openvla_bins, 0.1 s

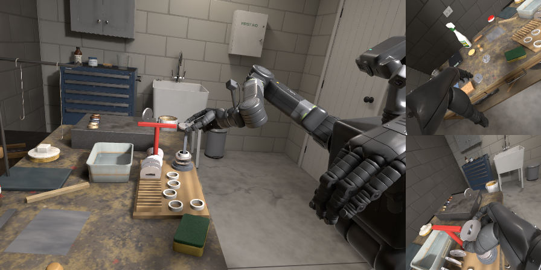R -48 -31 860, -91 42 2, -14 -35 93, 36, tips 15 12 124, 15 81 125, 6 45 62, -10 43 55, -22 42 51. L 210 94 349, -12 94 32, 98 6 19, 96, tips 15 12 123, 21 -106 124, 4 -106 125, -13 -107 122, -28 -104 102. Base. Camera 411, 12 -94 -32

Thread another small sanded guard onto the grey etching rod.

128 129 129 128 128 128 56 128 128 128 128 128 128 128 128 128 128 128 128 128 128 128 128 128 128 128 128 128 255 128 128 128 128 128 128 128 128 128 128 128 128 128 128 128 128 128 128
